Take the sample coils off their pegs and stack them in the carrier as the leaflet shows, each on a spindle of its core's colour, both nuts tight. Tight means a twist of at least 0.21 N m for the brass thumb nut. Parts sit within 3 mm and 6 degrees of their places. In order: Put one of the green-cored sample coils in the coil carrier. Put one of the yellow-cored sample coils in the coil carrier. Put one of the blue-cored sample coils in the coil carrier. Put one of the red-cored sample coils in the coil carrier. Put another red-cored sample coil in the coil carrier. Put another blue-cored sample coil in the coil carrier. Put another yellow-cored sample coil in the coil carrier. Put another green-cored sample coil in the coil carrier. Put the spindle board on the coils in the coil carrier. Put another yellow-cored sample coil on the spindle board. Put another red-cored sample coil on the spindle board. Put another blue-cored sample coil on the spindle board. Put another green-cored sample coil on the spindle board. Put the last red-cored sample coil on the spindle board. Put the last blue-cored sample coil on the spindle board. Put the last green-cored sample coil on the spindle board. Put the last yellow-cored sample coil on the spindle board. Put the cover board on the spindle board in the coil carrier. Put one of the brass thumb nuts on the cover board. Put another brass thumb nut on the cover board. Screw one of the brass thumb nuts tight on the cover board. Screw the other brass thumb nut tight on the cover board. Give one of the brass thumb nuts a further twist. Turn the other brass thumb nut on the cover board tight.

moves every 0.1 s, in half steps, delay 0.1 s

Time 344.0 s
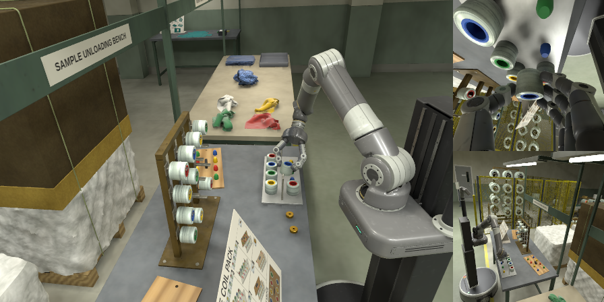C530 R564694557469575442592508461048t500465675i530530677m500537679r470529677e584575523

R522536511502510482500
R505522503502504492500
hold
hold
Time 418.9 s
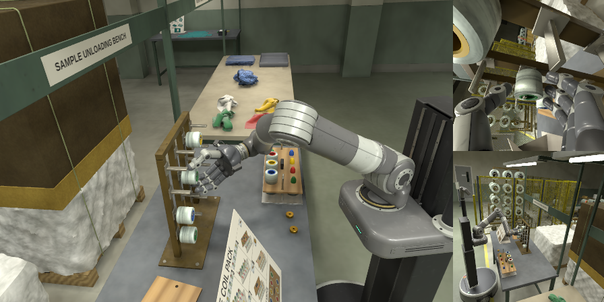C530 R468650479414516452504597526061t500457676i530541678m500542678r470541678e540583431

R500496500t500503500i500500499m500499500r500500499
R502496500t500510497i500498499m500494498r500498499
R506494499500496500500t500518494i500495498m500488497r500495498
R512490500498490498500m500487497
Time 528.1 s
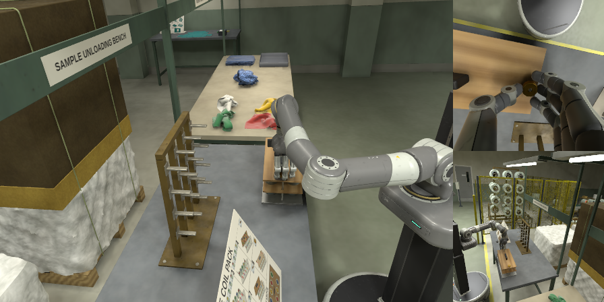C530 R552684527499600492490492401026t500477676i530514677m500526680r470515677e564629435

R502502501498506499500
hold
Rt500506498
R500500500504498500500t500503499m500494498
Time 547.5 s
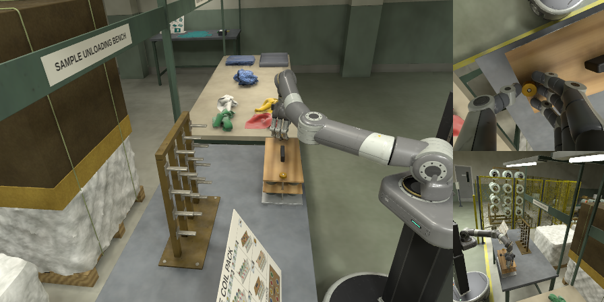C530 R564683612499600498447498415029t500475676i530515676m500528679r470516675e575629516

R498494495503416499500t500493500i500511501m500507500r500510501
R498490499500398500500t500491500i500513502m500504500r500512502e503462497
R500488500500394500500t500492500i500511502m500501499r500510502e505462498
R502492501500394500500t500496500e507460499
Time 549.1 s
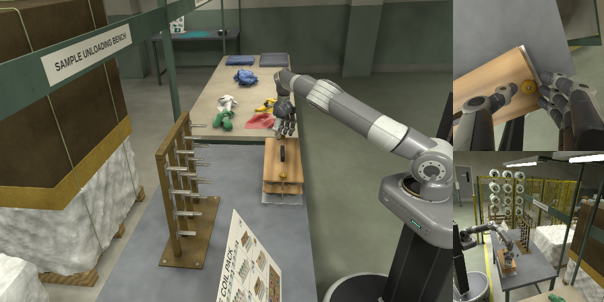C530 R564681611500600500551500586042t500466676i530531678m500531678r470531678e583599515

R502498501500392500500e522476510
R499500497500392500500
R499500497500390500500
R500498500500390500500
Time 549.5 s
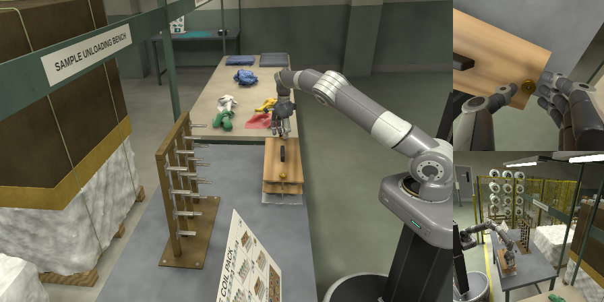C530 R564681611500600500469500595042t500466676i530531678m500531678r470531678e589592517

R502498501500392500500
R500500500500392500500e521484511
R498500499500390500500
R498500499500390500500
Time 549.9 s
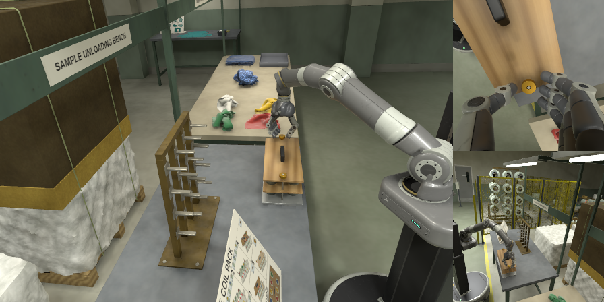C530 R564681611500600500413500550042t500466676i530531678m500531678r470531678e594588520

R500498500500392500500
R501498498500392500500
R500502500500390500500
R501508498500390500500
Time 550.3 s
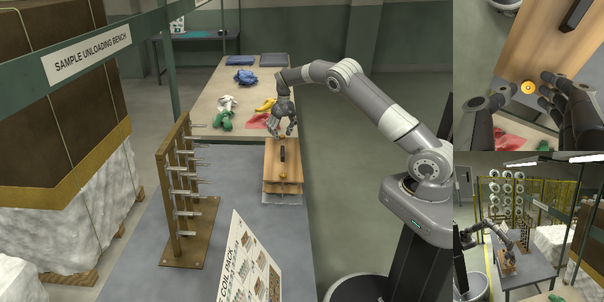C530 R564681611500600500409500458042t500466676i530531678m500531678r470531678e600584523

R500508500500392500500e519496512
R500508500500392500500e517498512
R500508500500408500500
R502504501500452500500
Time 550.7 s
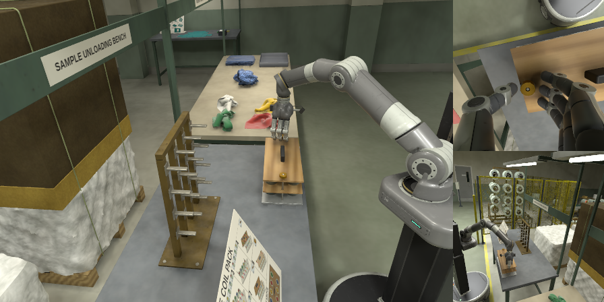C530 R563683611500600500461500408042t500466676i530531678m500531678r470531678e605583527

hold
R499500497500500500500
hold
hold
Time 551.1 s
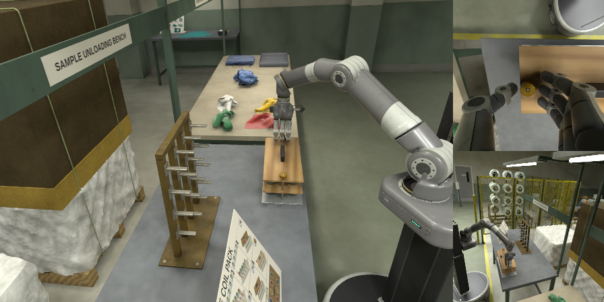C530 R564683611500600500482500402042t500466676i530531678m500531678r470531678e606583528

R501500503497502501500t500503500i500498500m500497500r500498500
R501500503495504502500t500511500i500489500m500489500r500489500
R503502503493504501500t500512500i500488500m500488500r500488500
R500500504493504501500t500502500i500499500m500499500r500499500
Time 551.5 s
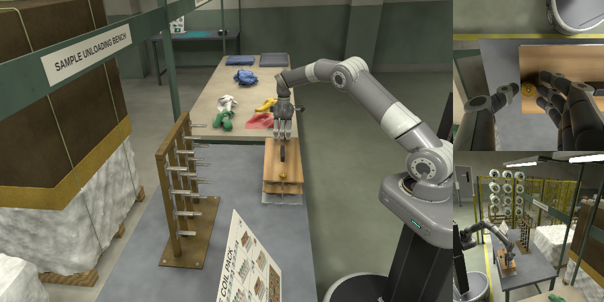C530 R564683611499600497480497402031t500471676i530526678m500526678r470526678e607584529

R500500504493504501500t500507497i500499499m500496498r500499499
R502502505493510501500t500515494i500496498m500490496r500496498
R503500503495546502500t500520492i500491497m500487496r500491497
R504500500499584502500i500492497m500486495r500492497
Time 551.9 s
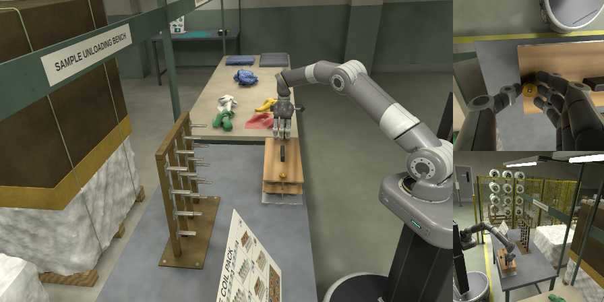C530 R564684612498600492471492405027t500477674i530521677m500527679r470521677e607588532

R504498495500602500500t500517494i500492498m500481495r500492498
R503498493500604500500t500516494m500480494
R502498494500604500500m500479494
R501498492500604500500t500516494e472486464
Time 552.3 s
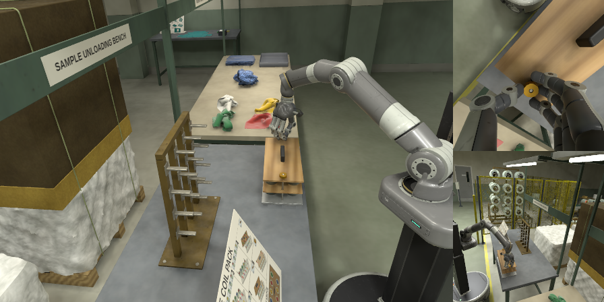C530 R565684612493600495418491443025t500480674i530513674m500528679r470513674e606585528

R499498493500602500500t500515494e467492462
R499498493501602498500t500514495m500479494
R498498495501604498500t500512496i500501501m500480495r500501501
R496498494500604500500
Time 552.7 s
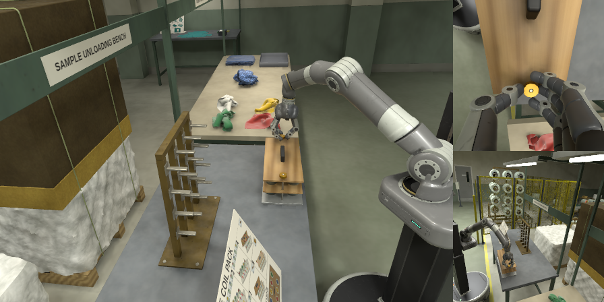C530 R565684611491600501402491518025t500480674i530511674m500528679r470512674e599583521

R498500495500604500500t500512496i500501501m500481495r500501501
R497500497500604500500t500512496
R495500496501602498500t500510497i500501501m500484496r500501501e454530469
R496500498501602498500t500509497
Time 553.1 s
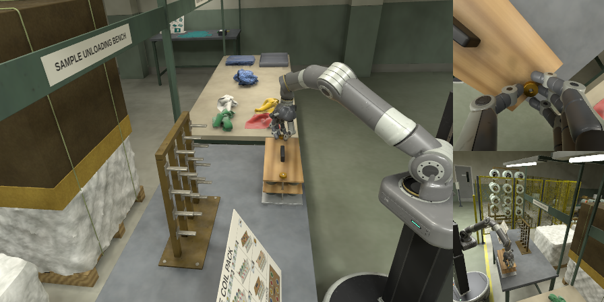C530 R564684610496600508454491588026t500479675i530513675m500528679r470513675e591585514

R496500498500604500500t500508497i500502500m500485496r500502500
R496500500500604500500i500502500r500502500
R496500500500604500500t500507498
R497500501500604500500t500506498m500483495e473552501
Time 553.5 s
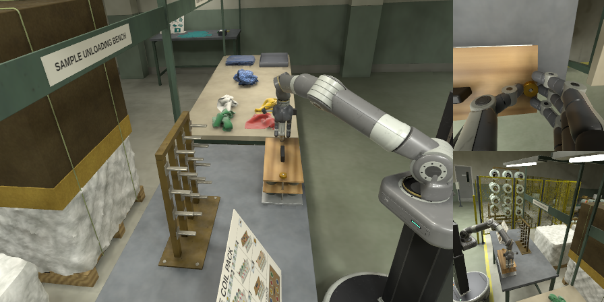C530 R563684610503600508531491595026t500479675i530515676m500528680r470515676e582593510

R497500503500606500500t500507497
R498500504500608500500t500508497
R498500504499608502500
R498500504499610502500
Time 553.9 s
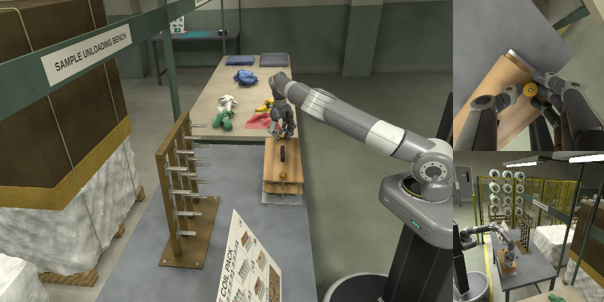C530 R563684611508600504590491542026t500478675i530515676m500527680r470515676e578604511

R500500504500612500500e500546524
R500500504500614500500
R503500503500612500500
R503500503499612502500t500510497i500499500r500499500
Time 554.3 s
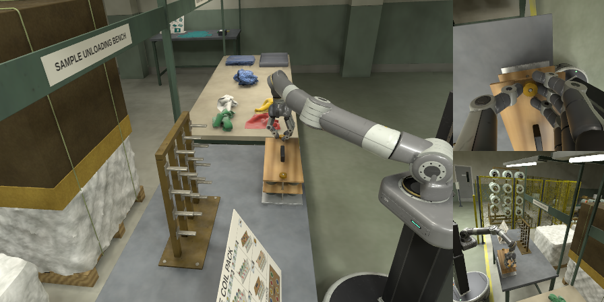C530 R563684612508600498594491468026t500478675i530515676m500527680r470515676e578614517

R503500503499614502500e505534518
R506500502500614500500m500484495
R506500501500614500500
R506500501500614500500
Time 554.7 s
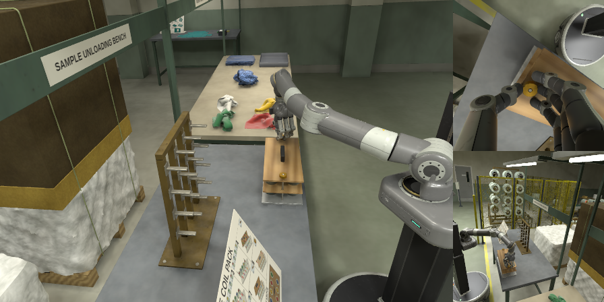C530 R563684612503600492536492407026t500478676i530515676m500527679r470515676e579621520

R507500499500614500500t500509497i500501500m500485495r500501500e492534494
R505500498500600500500
R503500499500554500500t500508497
hold
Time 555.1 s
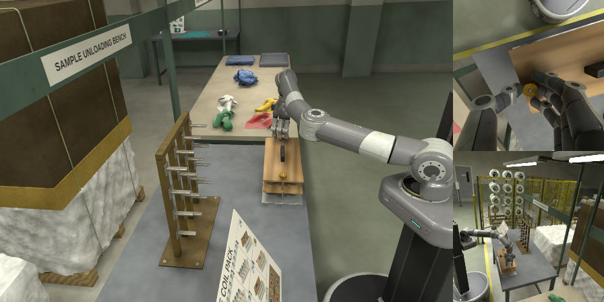C530 R564684612496600493451492413026t500477676i530515676m500527679r470515676e578627520

R500500500500502500500t500509497
hold
hold
R499498497503498499500t500506498m500490497
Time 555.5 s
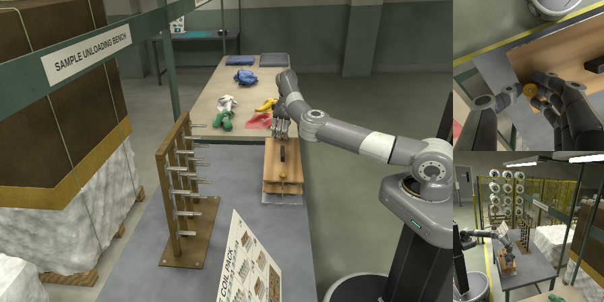C530 R564684612496600493449492414026t500477676i530515676m500527679r470515676e578628519

R498498495508500497500t500501500m500497500
R497496492509500493500t500499500i500501500m500501500r500501500
R497496492509492493500t500498500i500503500m500503500r500503500
R498494495506454496500t500498499i500504500m500504500r500504500
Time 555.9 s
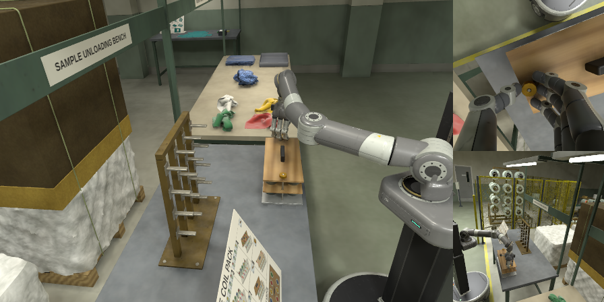C530 R564683611499600498450498414029t500474677i530516676m500527680r470516676e575629516

R499492497503412499500t500496499i500507500m500506499r500507500e497470488
R498490499500392500500t500492499i500512501m500505499r500512501e502460494
R500490500500390500500t500492499i500511502m500502499r500511502e505456498
R502490501500390500500t500496500i500508502e507458499
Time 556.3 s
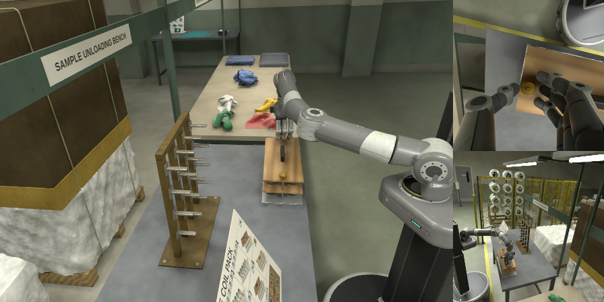C530 R564682611500600500503500400039t500470676i530523676m500532679r470523676e574624513

R503496499500390500500i500504501m500499500r500504501
R500500500500392500500
R500500500500392500500
R500498500500392500500i500501500r500501500e512464498
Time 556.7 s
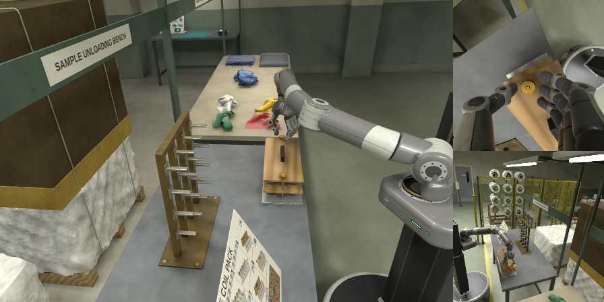C530 R564681611500600500577500436043t500466676i530531678m500532679r470531678e576614513

R500498500502392501500
R500498500502390501500
R501498498501392498500
R500498500501392498500e515472505
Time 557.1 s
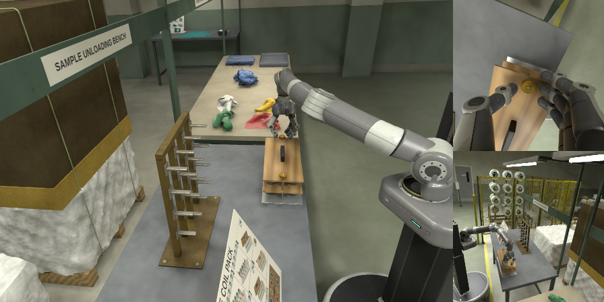C530 R564681611500600500597500525043t500466676i530531678m500532679r470531678e579606514

R498500499500392500500
R500500500500392500500
R502498501500390500500
R500498500500392500500
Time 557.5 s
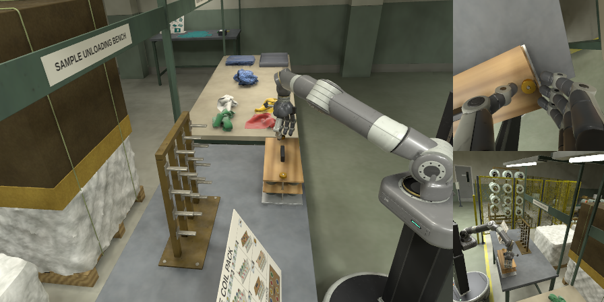C530 R564681611500600500546500589043t500466676i530531678m500532679r470531678e583599515

R500500500500392500500e520476509
R500500500500390500500
R500498500500392500500
R500498500500392500500
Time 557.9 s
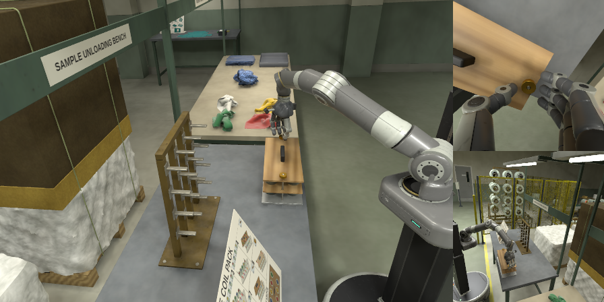C530 R564681611500600500464500593043t500466676i530531678m500532679r470531678e588593517

R501500498500392500500
R499500497500390500500e522484510
R500498500500392500500
R500498500500392500500
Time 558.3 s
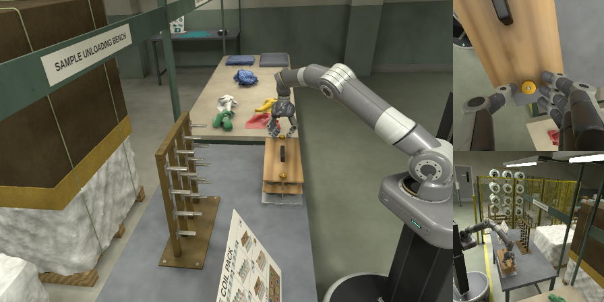C530 R564681611500600500406500535043t500466676i530531678m500532679r470531678e594588520

R500500500500392500500
R501500498500392500500
R500502500500392500500
R500508500500390500500
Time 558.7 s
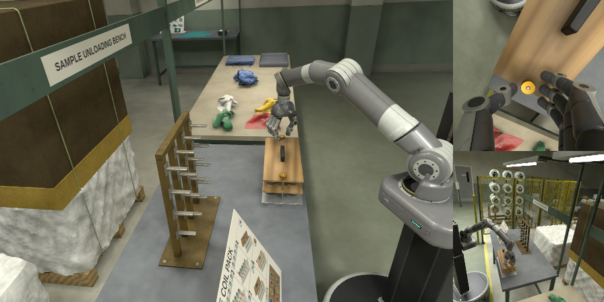C530 R564681611500600500411500454043t500466676i530532678m500532679r470531678e600584523

R500510500500390500500e519496512
R501508498500392500500e518494510
R501506498500416500500e516496509
R502502501502462501500
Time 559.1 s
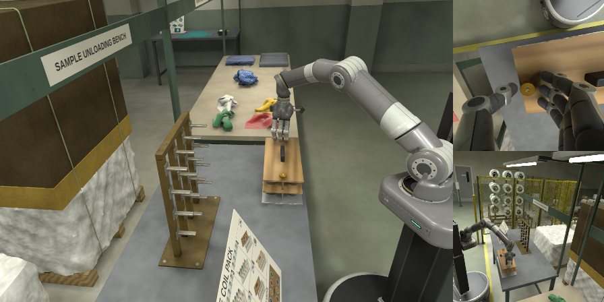C530 R564683611500600500473500404043t500466676i530532678m500532679r470531678e605583527

hold
R498498499500500500500
hold
hold
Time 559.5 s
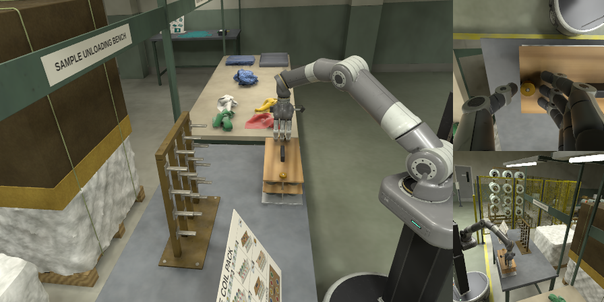C530 R564683611500600500482500402043t500466676i530532678m500532679r470531678e606583527

R499502502497502501500t500508500i500492500m500491499r500492500
R498502504493504501500t500512500i500488500m500487499r500488500
R500502504491506500500t500512500i500488500m500488500r500488500
R502502505493504501500t500505498i500497499m500497499r500498499
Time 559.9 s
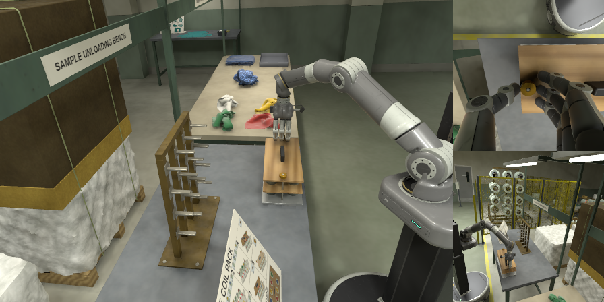C530 R563684611499600498481498402031t500471676i530526678m500525678r470526678e606585529

R502502505493504501500t500511495i500497498m500493497r500497498
R502502505493510501500t500518492i500494497m500488495r500495497
R504502502497546503500m500486495r500493497
R505500498499586502500i500495498m500484495
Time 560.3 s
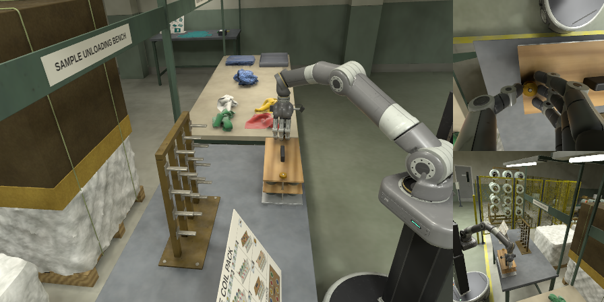C530 R564684612498600492471492405025t500479674i530517676m500527678r470518676e607589532

R504498495500602500500t500516494i500495499m500480494r500495499
R502498494500604500500
R503498493500604500500
R501498492500604500500m500479494e470488463
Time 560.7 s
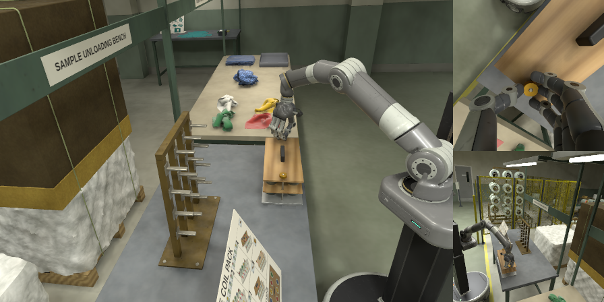C530 R565684612493600495418491443025t500479674i530512675m500527678r470513674e605585528

R500498491501604498500t500514495e465492461
R497498492501604498500m500479494e466494463
R497500492500602500500t500512496i500501500m500480494r500501501
R497500492500604500500i500501501
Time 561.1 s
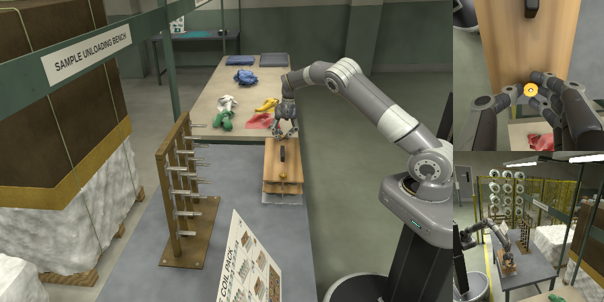C530 R565684611492600502402492519025t500479674i530511674m500527679r470512674e599583521

R494500493500604500500t500512496
R493500495500602500500i500501501m500481495e456524466
R493500495500604500500t500511497r500501501e453532469
R493500497501604498500t500510497i500501500m500482495e457536475
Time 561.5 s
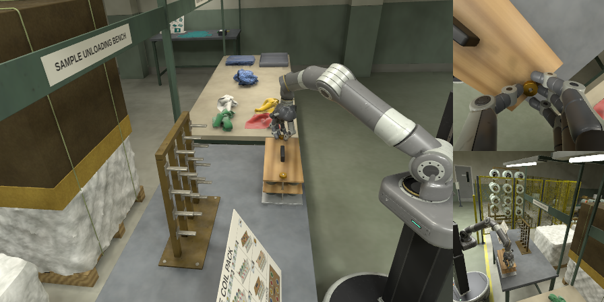C530 R564684610496600507454491588025t500479675i530512675m500527679r470513675e590586514

R493500497501602498500t500509497m500483495e462540481
R492500499500602500500t500509497i500502500m500485496r500501500e466546488
R494500499500604500500t500508497m500486496e469550495
R493500501500606500500t500507498i500502501m500484495r500502500
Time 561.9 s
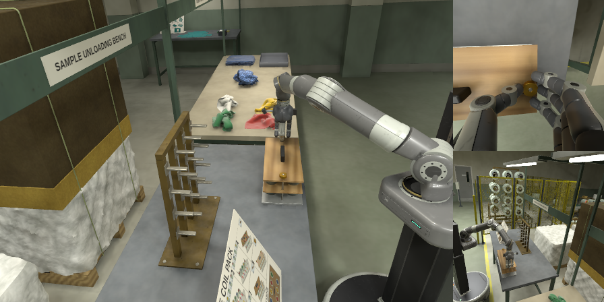C530 R563684610503600508531491595025t500478675i530514675m500527679r470514676e582595510

R494500504500606500500
R494500504500608500500m500483495
R496500505500608500500t500508497i500499500r500499500
R496500505500608500500i500499500r500499500e499548523
